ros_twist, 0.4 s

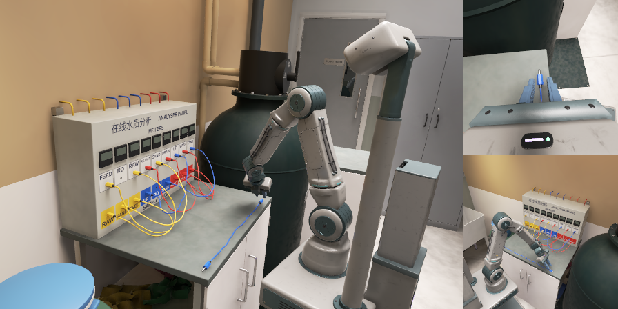R 440 -196 53, 16 -63 -76, -97 -25 1, 25. Base. Camera -225 942 605, 57 -77 -28, -79 -61 7

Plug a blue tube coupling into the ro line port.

twist: {linear: {x: 0.001, y: -0.002, z: -0.006}, angular: {x: 0.00, y: 0.00, z: 0.00}}
gripper: {position: 0.025}
cmd_vel: {linear: {x: 0.000, y: 0.000}, angular: {z: 0.000}}
